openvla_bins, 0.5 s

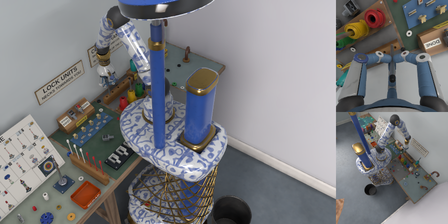R -332 -152 1844, -1 69 72, -100 -1 1, 4, tips 0 -10 132, 9 5 132, -8 5 132. Base. Camera 1376, 0 -69 -72

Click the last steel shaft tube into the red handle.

179 133 95 129 78 76 0 128 130 127 126 127 125 130 127 126 128 128 128
